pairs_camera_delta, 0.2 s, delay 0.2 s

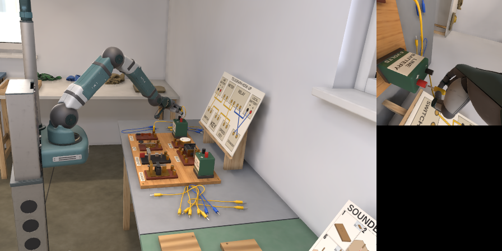R -25 -72 1960, 84 47 28, -10 -37 92, 0, tips 18 36 105, 18 57 108, 6 45 62. Base. Camera 755, 7 -94 -33

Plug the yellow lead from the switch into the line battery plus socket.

position x=-1 y=+5 z=+2 grip=+1 thumb thumb_x=+2 thumb_y=+10 thumb_z=-5 index index_x=+3 index_y=-11 index_z=-6 middle middle_x=+0 middle_y=+0 middle_z=+0 | base forward=+0 left=+0 turn_left=+0.0
